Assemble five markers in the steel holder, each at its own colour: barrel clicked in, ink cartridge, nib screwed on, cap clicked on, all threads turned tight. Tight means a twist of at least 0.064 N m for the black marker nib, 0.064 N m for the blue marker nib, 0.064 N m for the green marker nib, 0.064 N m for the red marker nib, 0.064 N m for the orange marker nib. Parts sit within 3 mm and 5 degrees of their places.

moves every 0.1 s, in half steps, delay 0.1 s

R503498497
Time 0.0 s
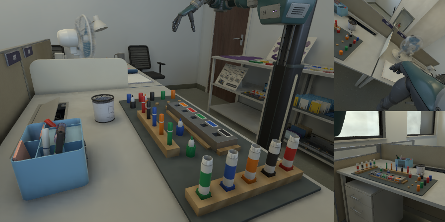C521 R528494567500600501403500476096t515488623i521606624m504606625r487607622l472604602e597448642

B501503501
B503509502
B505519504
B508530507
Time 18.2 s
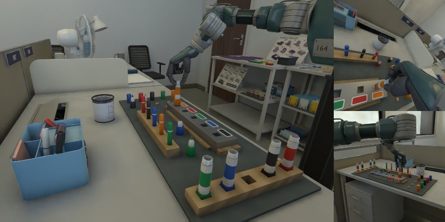C521 R515544435502600500402502520010t515537625i522563625m504562624r490540566l478539559e559479508

R503510500
R501514499
R503516497
R501516499
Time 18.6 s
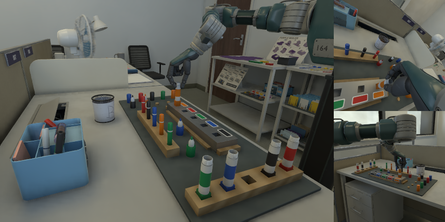C521 R515546435502600499402502520010t515537625i522563625m504562624r490540566l478539559e559479509

R503518500
R503516500
hold
hold
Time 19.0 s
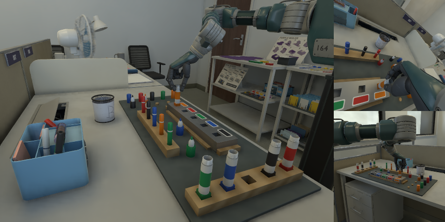C521 R514548435501600499402502520010t515537625i522563625m504562623r490540566l478539559e558480508

Rt499514496i499495499m501493498
Rt500505499i500498500m500498500
Rt500499500i500501500m500501500
Rt500499500i500501500m500501500
Rt500498500i500502500m500502500
Rt500498500i500502500m500502500
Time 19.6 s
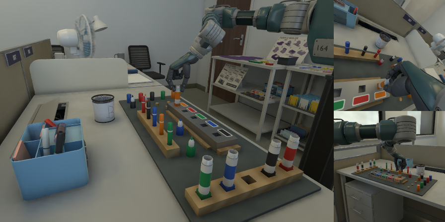C521 R515549435502600499402502520014t515535626i522565625m504564624r490540566l478539559e558480508

Rt500494499i500506500m500507500
Rt500486499i501511500m501511501
Rt500488499i501509500
Rt500493499i501504500m502504501
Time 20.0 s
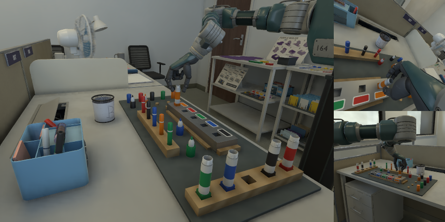C521 R515549435502600499402502520032t515526625i523573625m504573624r490540566l478539559e558481508

R503496500500502500500i501499500m501499500
R503480500501504501500i501496501m501497501
R506462497500506503500i500496500
R517456494500508503500
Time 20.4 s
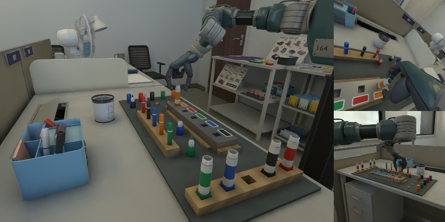C521 R515547435501600500402501522035t515522624i524573626m506573625r490540566l478539559e558480508

R525464494500508503500m500499500
R527486493501504501500
R523506494
R514518497
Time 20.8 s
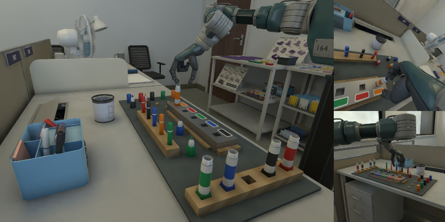C521 R519542434500600500403500525034t515522624i523571625m506572626r490540566l478539559e558478508

R507520501
R504524501
R506530503
R506536503i501502501
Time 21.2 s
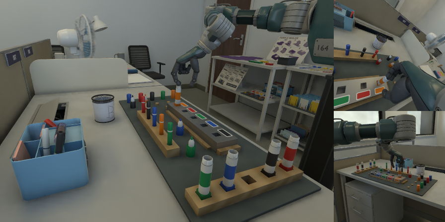C521 R520543434498600499403498525032t515522624i523569624m506569624r490540566l478539559e558479507

R507542504m501504502
R507542504i501503502
Ri501503502m501504502
Rm500505503
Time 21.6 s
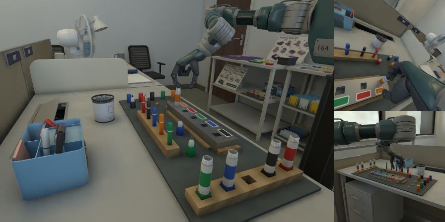C521 R519545434496600499403497526032t515522624i524570625m507569624r490540566l478539559e558480508

Ri500503502
R506526503t500499500i500505501m500506502
R504512499i500505501m500506502
R504494493m500506502
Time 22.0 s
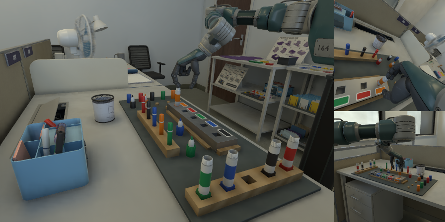C521 R520545434496600499403497525035t515522624i524572625m507572625r490540566l478539559e558480508

R514484472
R529476446i500501500
R544480425i500498499m500497499e458482432
R551490413i500497499m500496499
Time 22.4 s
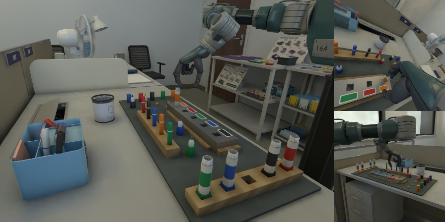C521 R523542427500600500403500525039t515521624i524575626m507577627r490540566l478539559e555479503

R554498407500502500500
R554500407
R554500407
R553498408
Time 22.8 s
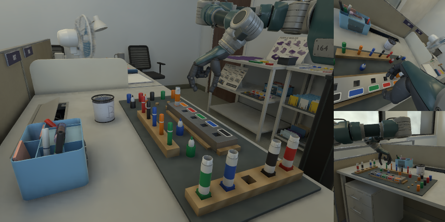C521 R534542408500600500404500526036t515521624i524572625m507573626r490540566l478539559e545477483

R556498408e481484387
R556500408e492454378
R553498408e502448380
R553498408500502500500e512452381
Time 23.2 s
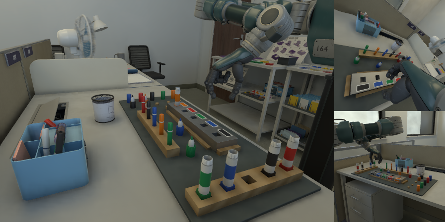C521 R545542389500600500404500526036t515521624i524572625m507573626r490540566l478539559e540474458

R554500410e518472387
R553498408
R553498408
R554500410
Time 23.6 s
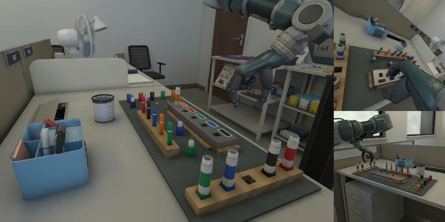C521 R555541370500600500404500527036t515521624i524572625m507573626r490540566l478539559e544467434

R554500410
R553500411e533544417
R549498418e532560427
R540502432499502499500
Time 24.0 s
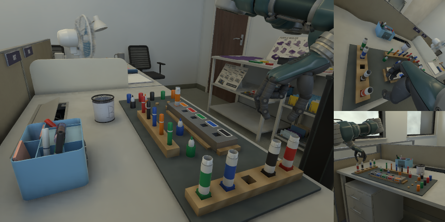C521 R566541351500600500404500527036t515521624i524572625m507573626r490540566l478539559e551472415

R527508453
R516514476e514524477
R507512493e503528494
R503506500e497526503
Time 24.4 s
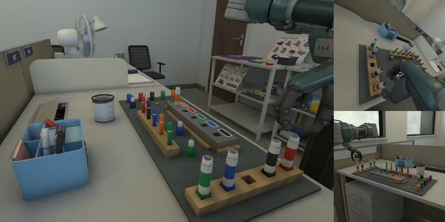C521 R570543342500600500404500528036t515521624i524572625m507573626r490540566l478539559e556479405

Re497516503
R501500501
hold
hold
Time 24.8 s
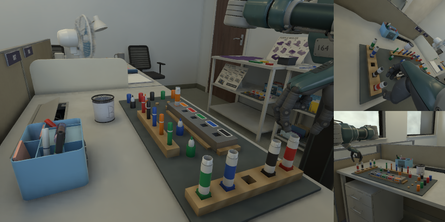C521 R570544342500600500404500528036t515521624i524572625m507573626r490540566l478539559e556482405

hold
hold
R501500501
hold
hold
R501500501
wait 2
R500504500
R500512500501500501500
R500520500
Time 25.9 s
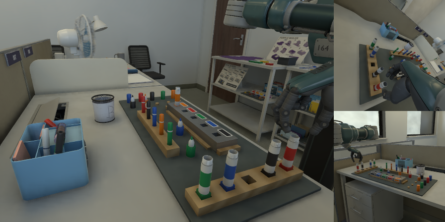C521 R570544342500600500404500528036t515521624i524572625m507573626r490540566l478539559e556483405

R501524501
R501526501e501524499
R501526501e499532504
R500520500e500532503
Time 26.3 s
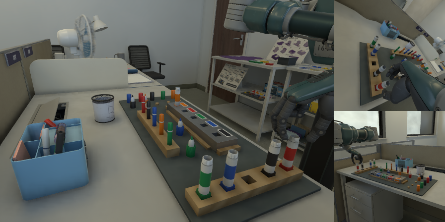C521 R570549342500600500404500528036t515521624i524572625m507573626r490540566l478539559e556486405

R500514500e500524503
R503508500
hold
hold
